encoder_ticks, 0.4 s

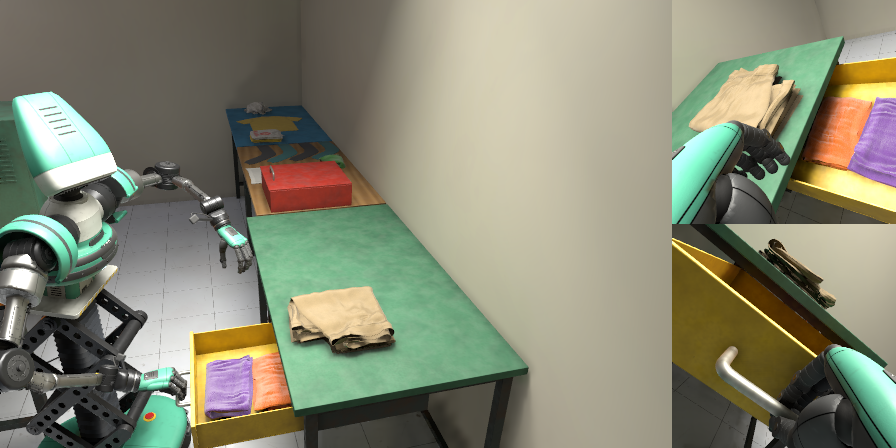R joints 18 61 -81 111 -69 -45 120, 349 -157 684, 48 18 -86, 81 30 51, 0, tips 15 40 123, 19 49 123, 4 48 122, -12 52 120, -28 55 109. L joints 67 74 -69 125 71 -46 27, 453 164 941, -1 -19 -98, -87 48 -8, 60, tips 15 -9 125, 21 -84 125, 4 -84 125, -13 -85 122, -28 -86 109. Torso joints 258. Base. Camera 875 -1350 1841, -4 90 -43, 100 5 1
2258,2746,1123,3305,1259,1536,3417,0,15,40,123,19,49,123,4,48,122,-12,52,120,-28,55,109,2807,2896,1266,3475,2857,1521,2357,60,15,-9,125,21,-84,125,4,-84,125,-13,-85,122,-28,-86,109,258,0,0,2048

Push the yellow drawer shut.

2320,2694,1138,3258,1328,1579,3382,0,18,70,108,19,36,117,5,45,121,-12,51,120,-28,52,108,2805,2895,1264,3473,2856,1523,2356,60,15,-10,125,21,-84,125,4,-85,125,-13,-85,122,-27,-86,109,260,0,0,2048
